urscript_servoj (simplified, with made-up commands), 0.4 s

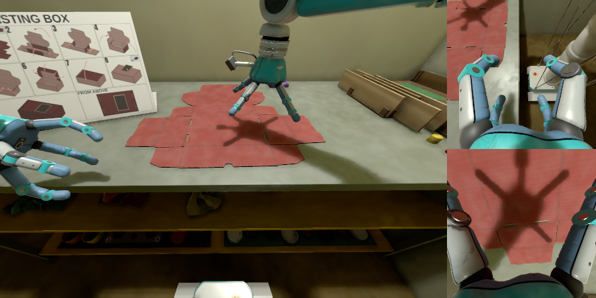R joints 73 26 -71 65 -100 82 -76, 534 -101 70, -2 4 -100, 62 -78 -5, 126, tips 0 -105 99, 104 0 100, 0 104 100, -104 0 100. L joints 18 75 -44 113 -56 48 -128, 329 250 75, -1 -81 -58, -71 -41 58, 93, tips 0 53 124, 53 0 123, 0 -53 123, -53 0 123. Torso joints 471. Base. Head 0 43. Camera 159 0 269, 73 0 -68, 0 -100 0
right: servoj([1.2777, 0.4460, -1.2374, 1.1412, -1.7479, 1.4328, -1.3236])
right: rq_move(0)
right: set_thumb([0.000, -0.105, 0.099])
right: set_index([0.104, 0.000, 0.100])
right: set_middle([0.000, 0.104, 0.100])
right: set_ring([-0.104, 0.000, 0.100])
left: servoj([0.3099, 1.3081, -0.7604, 1.9651, -0.9727, 0.8380, -2.2332])
left: rq_move(67)
left: set_thumb([0.000, 0.053, 0.124])
left: set_index([0.053, 0.000, 0.123])
left: set_middle([0.000, -0.053, 0.123])
left: set_ring([-0.053, 0.000, 0.123])
set_torso([0.471])
set_base([0.000, 0.000, 0.0000])
set_head([-0.0010, 0.7496])

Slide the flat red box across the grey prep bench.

right: servoj([1.2985, 0.4067, -1.2668, 1.1076, -1.7680, 1.4266, -1.4468])
right: set_index([0.105, 0.000, 0.099])
right: set_middle([0.000, 0.105, 0.099])
right: set_ring([-0.105, 0.000, 0.099])
left: rq_move(68)
set_base([0.000, 0.000, 0.0001])
